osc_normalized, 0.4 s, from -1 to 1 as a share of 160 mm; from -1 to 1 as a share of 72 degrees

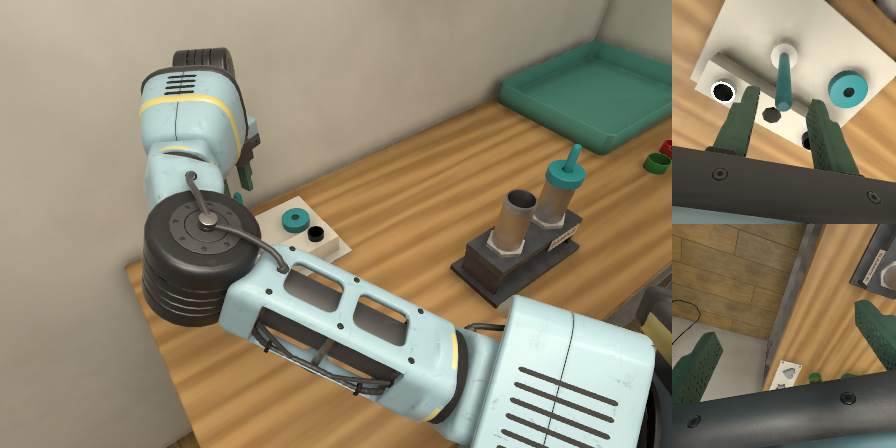R 432 7 400, 0 0 -100, 0 100 0, 110. L 292 736 164, -1 0 -100, 99 -15 -1, 40. Base. Camera -130 334 643, 62 32 -71, 42 -91 -4

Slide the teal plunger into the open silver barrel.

[0.000, 0.000, 0.000, 0.000, 0.000, 0.000, -1.00, -0.002, -0.001, -0.060, 0.000, 0.000, 0.000, 0.27, 0.000, 0.000, 0.000]
